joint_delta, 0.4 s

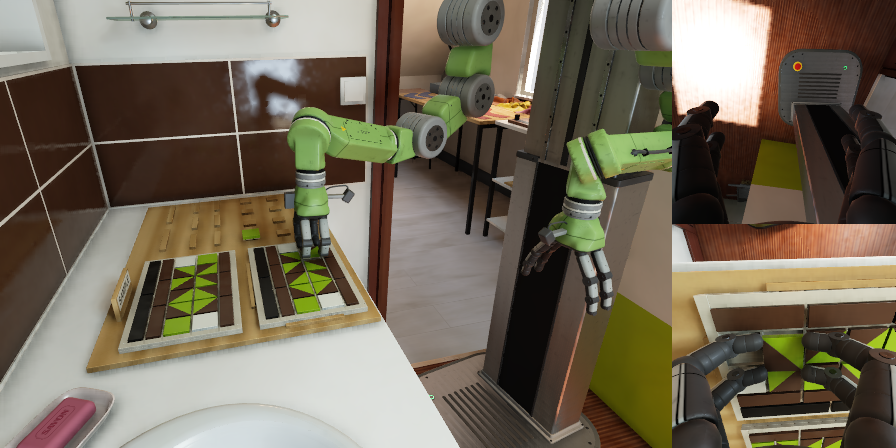R joints -12 -4 56 54 136 127 67, 530 -95 31, 6 4 -100, 17 98 5, 34, tips 18 -26 130, 18 24 130, -18 24 130, -18 -25 131. L joints 2 -62 8 148 142 116 -131, 126 199 6, 0 0 -100, 0 -100 0, 126, tips 18 74 147, 18 -74 147, -18 -74 147, -18 74 147. Torso joints 729. Base. Camera 804 660 456, -37 -83 -41, -91 41 -2

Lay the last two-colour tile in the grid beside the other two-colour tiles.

R493529490462477516493485t500503499i500493498m500494498r500507498 L499500500500500500500500 B500500500
